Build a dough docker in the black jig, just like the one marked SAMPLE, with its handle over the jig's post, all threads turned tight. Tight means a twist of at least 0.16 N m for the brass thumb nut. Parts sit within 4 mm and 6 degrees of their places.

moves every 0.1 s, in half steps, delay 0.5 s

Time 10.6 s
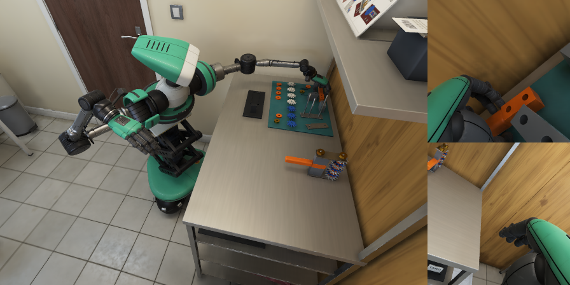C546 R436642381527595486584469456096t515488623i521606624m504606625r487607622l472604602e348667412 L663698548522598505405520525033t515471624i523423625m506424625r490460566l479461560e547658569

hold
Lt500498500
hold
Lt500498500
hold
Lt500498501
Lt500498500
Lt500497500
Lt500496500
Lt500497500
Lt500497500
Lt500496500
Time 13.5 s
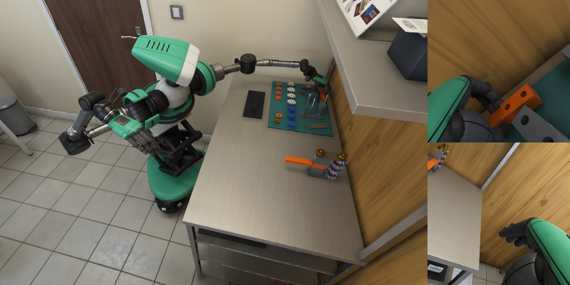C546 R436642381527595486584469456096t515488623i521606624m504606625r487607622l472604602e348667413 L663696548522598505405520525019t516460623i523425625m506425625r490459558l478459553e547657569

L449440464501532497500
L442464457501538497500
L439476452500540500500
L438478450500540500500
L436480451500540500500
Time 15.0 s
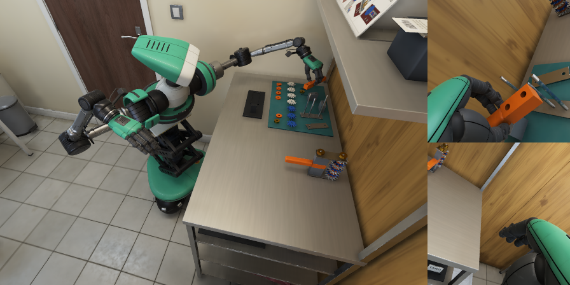C546 R436642381527595486584469456096t515488623i521606624m504606625r487607622l472604602e348667412 L628661519520597488451520585019t516460624i523425625m506425625r490458556l478458551e540652581

L441480451500538500500
L441480451500538500500
L441480451501540502500e510492475
L439480452501540502500
L442482453500540500500
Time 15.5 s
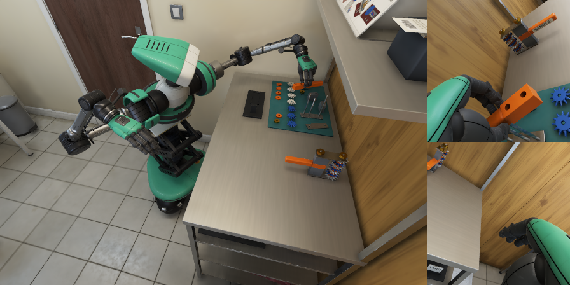C546 R436642381527595486584469456096t515488623i521606624m504606625r487607622l472604602e348667412 L612656506515597482484520597019t516460624i523425625m506425625r490458556l478458551e540650579

L442480453500540500500
L441480451498538501500
L441480451498538501500
L441480451500540500500
L441480451500540500500
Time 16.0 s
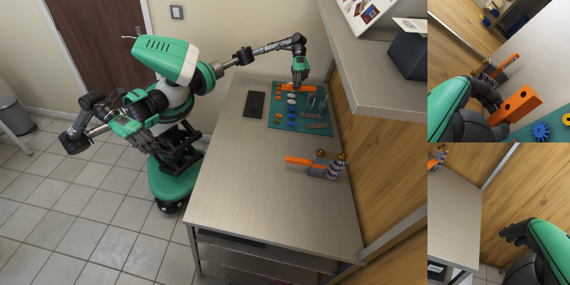C546 R436642381527595486584469456096t515488623i521606624m504606625r487607622l472604602e348667413 L596651493507597479519520596019t516460624i523425625m506425625r490458556l478458551e543647573

L441486451500538500500
L441494451500538500500
L442514453500538500500
L444544454500538500500e511516468
L454574460498530501500
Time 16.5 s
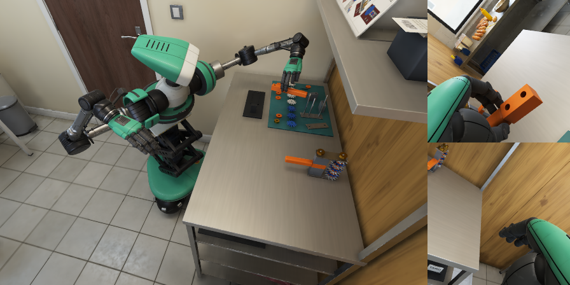C546 R436642381527595486584469456096t515488623i521606624m504606625r487607622l472604602e348667413 L580646480499597478552520583019t516460624i523425625m506425625r490458556l478458551e546642563

L469596473498520501500
L484606485500512500500
L493610495
L496610497
L499606498
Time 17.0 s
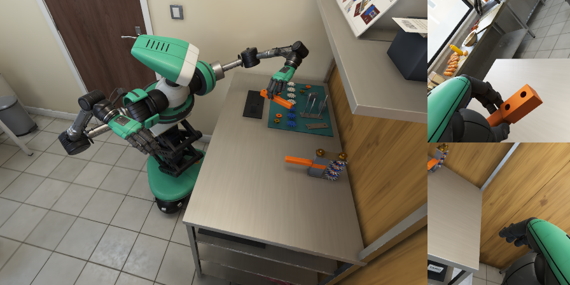C546 R436642381527595486584469456096t515488623i521606624m504606625r487607622l472604602e348667413 L565654467492597479576520562019t516460624i523425625m506426625r490458556l478458551e548643554

L502592499
L500570500
L500542500
hold
L500502500
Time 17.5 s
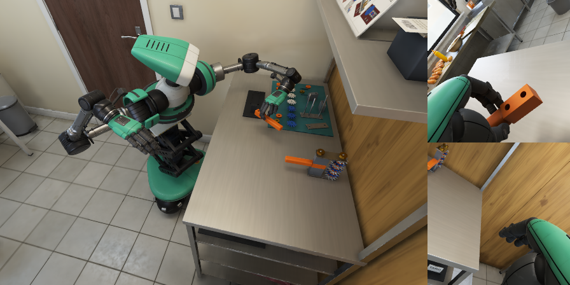C546 R436642381527595486584469456096t515488623i521606624m504606625r487607622l472604602e348667413 L563683465490598480579520558019t516460624i523425625m506426625r490458556l478458551e549652558

hold
hold
L498514501499500498500
L498528501498500496500
L500530500e499498503
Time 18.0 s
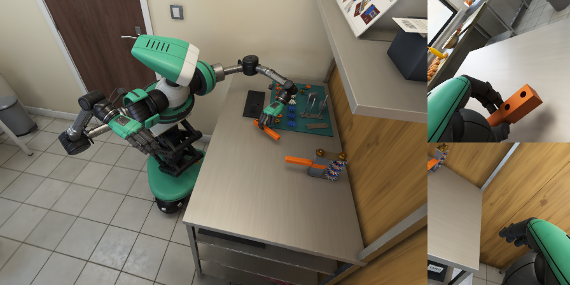C546 R436642381527595486584469456096t515488623i521606624m504606625r487607622l472604602e348667413 L563693465490597480579520558019t516460624i523425625m506426625r490458556l478458551e550655559

L500520500501500497500e498490501
L500514500
L498514501t500488495i500506499m500507498r500499500
L500510500t500496499i500502500m500502500
Lt500501500i500499500m500499500r500501500
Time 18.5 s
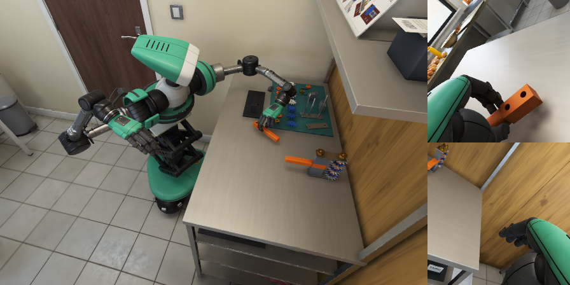C546 R436642381527595486584469456096t515488623i521606624m504606625r487607622l472604602e348667413 L563698465492598479580519558019t516460624i523425625m506426625r490458556l478458551e549656560

Lt500501500i500498500m500499500r500501500
Lt500501500i500498500m500498500
Lt500502500i500497500m500498500
Lt500508500i500494500m500494500r500500501l500501501
Lt500515500r500502503
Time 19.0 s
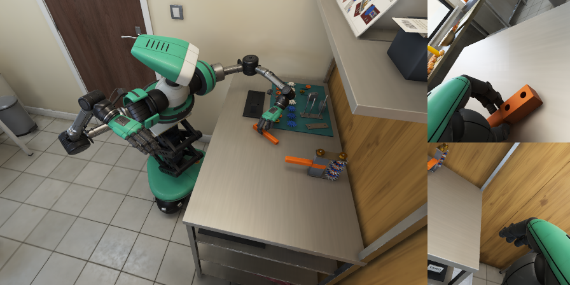C546 R436642381527595486584469456096t515488623i521606624m504606625r487607622l472604602e348666413 L563701465493598480580518558021t515461624i523425625m506425625r490458556l478458551e549655560

Lt500516500i500498500m500497500r500501506l500501504
Li500501500m500501500r500501504l501501503
Li500503500m500503500r500500503l501501506
Li500504500m500504500r500500502
Lt500501500i500504500m500505500r500500502l501501504
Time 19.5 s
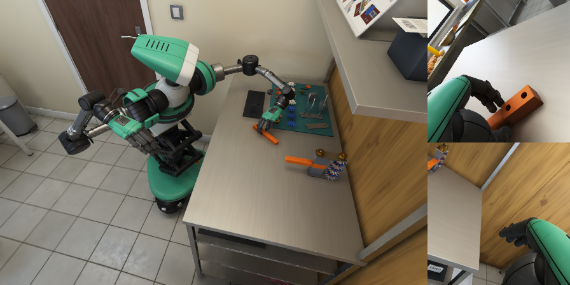C546 R436642381527595486584469456096t515488623i521606624m504606625r487607622l472604602e348666413 L563701465493598480580518558036t515470624i523419625m506419625r490459557l478459551e549655560

Li500504500m500504500r500500502l500500502
Lr500500502
L500496500r500500502l500500501
L500480500
L498460501t500504500i500497500m500497500r500500501
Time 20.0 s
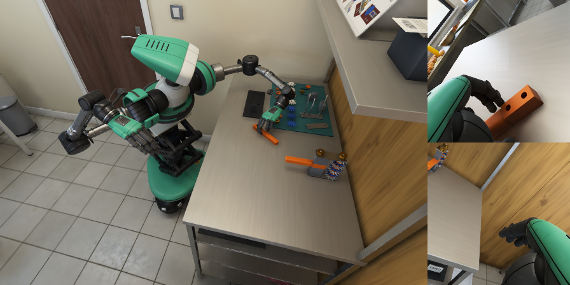C546 R436642381527595486584469456096t515488623i521606624m504606625r487607622l472604602e348666413 L563701465493598480580518558043t515480624i523422625m506422625r490460563l479461558e549655560

L498438501t500510500i500491500m500491500
L498426501t500515500i500486500m500486500
L498430501
L499446503
L501470502i500498500m500498500
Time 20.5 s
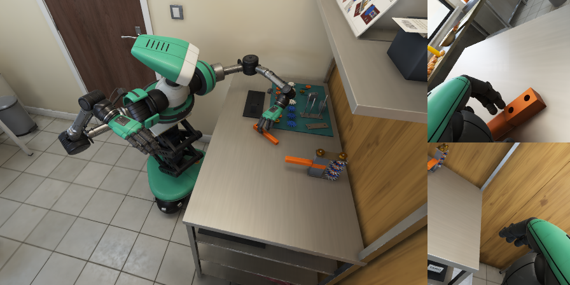C546 R436642381527595486584469456096t515488623i521606624m504606625r487607622l472604602e348666413 L563697465493598480580518558042t515482624i523424625m506424625r490460566l478461560e549654560

Lm500499500
hold
hold
hold
L503498501
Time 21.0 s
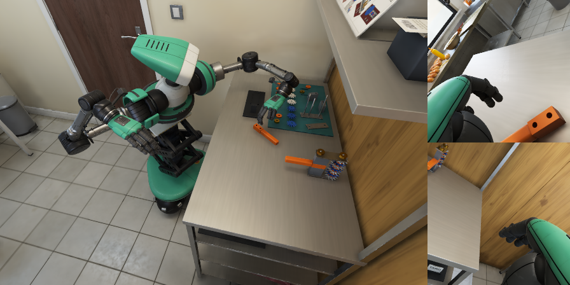C546 R436642381527595486584469456096t515488623i521606624m504606625r487607622l472604602e348666413 L563682465493598480580518558071t515496624i524410625m506410625r490460566l478461560e549649559

L510494506500496500500
L517492512502490499500
Re502500499 L524488517504486498500e494486514
L530484521504482500500e490482516
L537482526504478500500e491482518
L543482533504474500500e488488526
L548474539504470500500e488484526
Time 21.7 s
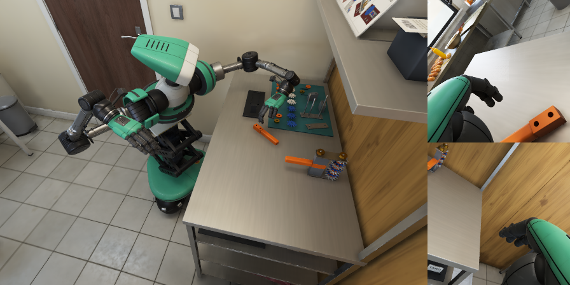C546 R436642381527595486584469456096t515488623i521606624m504606625r487607622l472604602e348666413 L565681466493598480578517560072t515497624i524410625m506410625r490460566l478461560e548649560

L552472548504464503500e484484532
L557468553502462504500e483488535
L557470559503460505500e482490536
L558470565501456506500e481490538
L562468572498454510500e476496543
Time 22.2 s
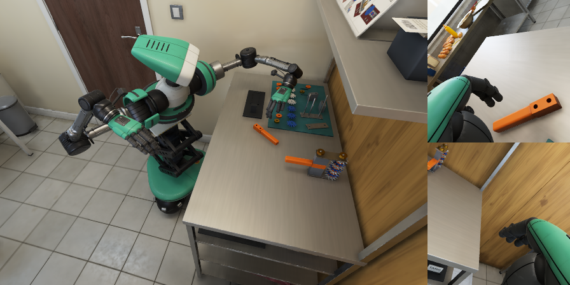C546 R436642381527595486584469456096t515488623i521606624m504606625r487607622l472604602e349667412 L575677474497599483563514576072t515497624i524410625m506410625r490460566l478461560e546645565

L560468578494452512500e478498542
L559474580494452514500e477504540
L555478582492452515500e479506539
L554484585489450519500e481514538
L552488584486452522500e480520536
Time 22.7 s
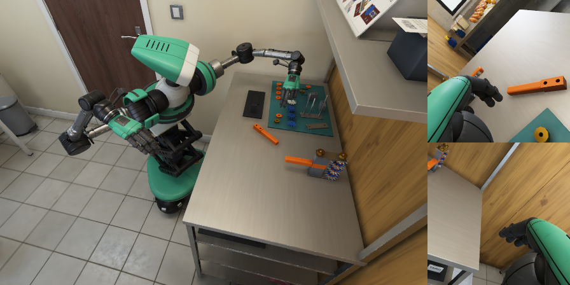C546 R436642381527595486584469456096t515488623i521606624m504606625r487607622l472604602e348667412 L591668491499598483529517594072t515497624i524410625m506410625r490460566l478461560e541643575

L548496581484454526500e483528533
L545500574482454527500e485528529
L541508567481458529500e487534524
L539514557479460530500e493536519
L537518549477464531500e494536514
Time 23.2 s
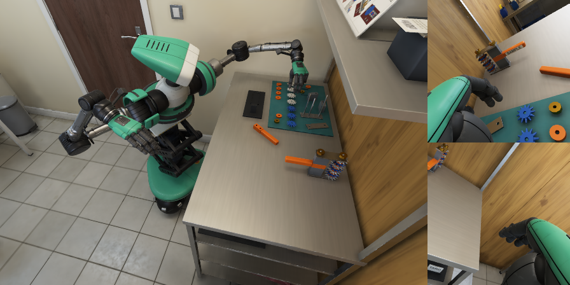C546 R436642381527595486584469456096t515488623i521606624m504606625r487607622l472604602e349667412 L605663512493596471482527595072t515497624i524410625m506410625r490460566l478461560e535646585

L534522539477468531500e499536507
Re502500499 L533524526477470531500e504536503
L531524514479474530500e507532497
Re499500503 L529524504479478530500
L529522495482480531500e513532489
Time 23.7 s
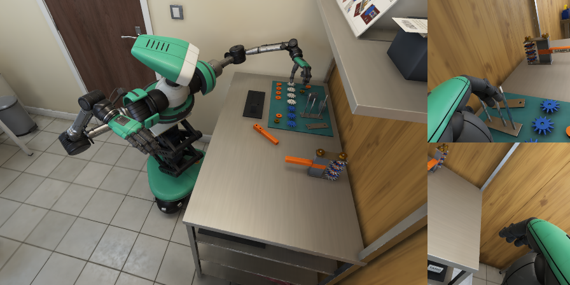C546 R436642381527595486584469456096t515488623i521606624m504606625r487607622l472604602e348667412 L615665529484585449441533573072t515497624i524410625m506410625r490460566l478461560e532655591

L526514485481482529500e515522486
L524512477482484527500e516520483
L525508474485488525500e516512479
L524504471486490522500
L520496468487490520500
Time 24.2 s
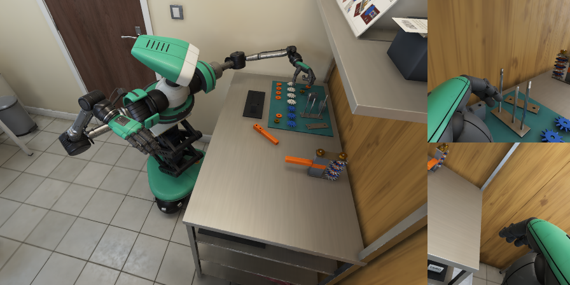C546 R436642381527595486584469456096t515488623i521606624m504606625r487607622l472604602e349667412 L623671532477567429417525550072t515497624i524410625m506410625r490460566l478461560e534664590

L517498467489492519500e513504480
L516492468490492516500e514498482
L515488471494494514500e510500480
L512490474494494512500e512500483
L511488477494496510500e508494485
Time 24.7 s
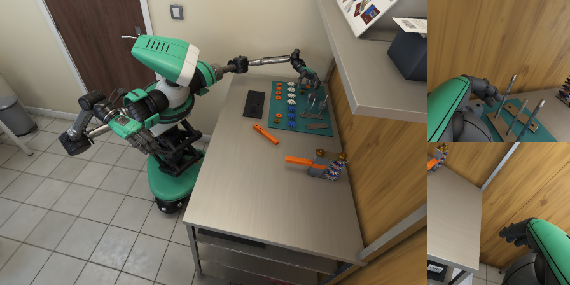C546 R436642381527595486584469456096t515488623i521606624m504606625r487607622l472604602e349667412 L629672525474550418408513537072t515497624i524410625m506410625r490460566l478461560e539668584

L510490480495496509500
L507488483496496506500
L505492487498498505500
L502492490
L502494495499498503500
